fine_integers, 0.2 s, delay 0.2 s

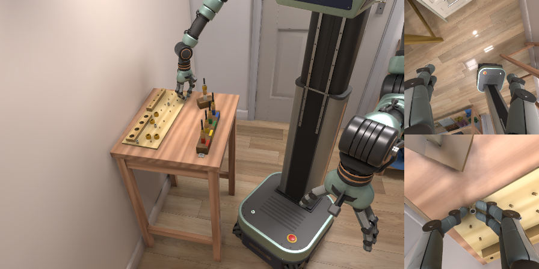R 144 -570 30, 6 0 -100, 100 -1 6, 15, tips 0 -16 146, 12 16 147, -12 15 146. L 524 334 269, 0 0 -100, 0 -100 0, 126, tips 0 75 145, 12 -74 147, -12 -74 147. Base. Camera 972 410 850, -52 -56 -65, -69 72 -6
14394,-57031,3003,22014,21746,652,1450,0,-1637,14585,1152,1565,14679,-1151,1483,14624,52395,33404,26891,31414,-2,-30,12610,0,7515,14544,1151,-7409,14653,-1152,-7409,14653,0,0,0

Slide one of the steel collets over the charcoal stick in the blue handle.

14393,-57039,3008,22017,21746,646,0,0,-631,14593,1151,659,14690,-1152,660,14714,52404,33421,26880,31407,-2,-17,12610,0,7516,14544,1152,-7410,14652,-1152,-7410,14652,0,-7,-3
